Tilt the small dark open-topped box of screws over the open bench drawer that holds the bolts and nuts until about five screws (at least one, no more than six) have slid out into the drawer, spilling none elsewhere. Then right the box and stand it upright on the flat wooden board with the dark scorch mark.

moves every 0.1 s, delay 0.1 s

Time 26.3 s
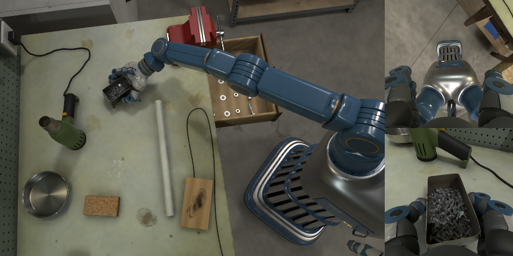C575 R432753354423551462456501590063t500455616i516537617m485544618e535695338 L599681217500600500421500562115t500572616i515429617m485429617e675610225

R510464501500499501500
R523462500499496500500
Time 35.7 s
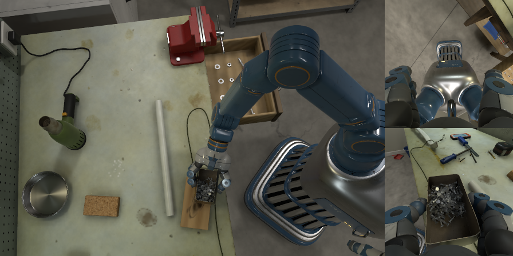C575 R505739267474551418406505533062t500456616i515537618m484543617e547639321 L599681217500600500421500562115t500572616i515429617m485429617e675610225

R487516476499501500500
R492515485
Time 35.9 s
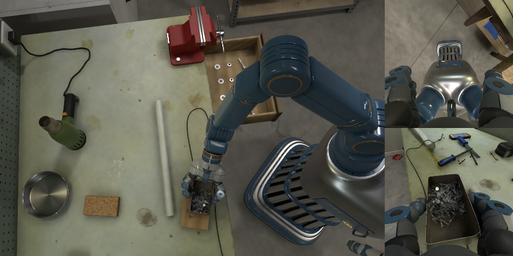C575 R501742260474551418406505533062t500456616i515537618m485543617e543642318 L599681217500600500421500562115t500572616i515429617m485429617e675610225

R495510491
R497504496500500501500
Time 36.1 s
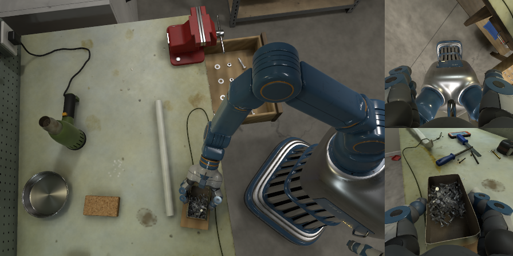C575 R499746257474551418406505533062t500456616i515537618m485543617e540646317 L599681217500600500421500562115t500572616i515429617m485429617e675610225

hold
hold
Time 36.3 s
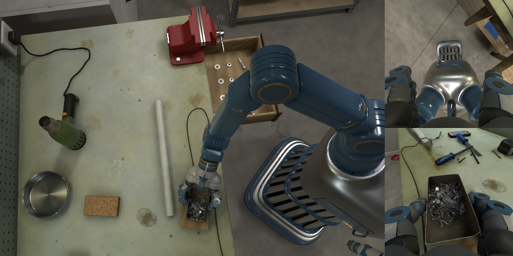C575 R499747256474551418406505533062t500456616i515537618m485543617e539648316 L599681217500600500421500562115t500572616i515429617m485429617e675610225

hold
hold
